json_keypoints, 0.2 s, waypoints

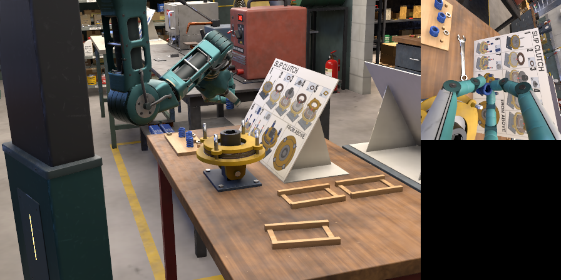R 463 130 205, 77 28 -58, 56 -72 40, 16, tips 0 -20 152, 7 4 147, -17 10 152. Base. Camera -491 -984 529, 59 75 -29, 78 -63 -4
{"arm": {"points": [370.9, 96.8, 274.5, 453.1, 143.0, 198.1, 473.2, 117.2, 212.4], "thumb": [0.0, -20.2, 151.9], "index": [6.9, 4.0, 147.0], "middle": [-17.4, 10.1, 152.2]}, "base": [0.0, 0.0, 0.000]}

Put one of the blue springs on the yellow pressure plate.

{"arm": {"points": [373.8, 53.8, 271.3, 459.8, 95.0, 197.8, 471.6, 80.3, 206.2], "thumb": [0.0, -13.4, 148.9], "index": [6.4, 3.4, 146.6], "middle": [-8.4, 3.1, 147.2]}}
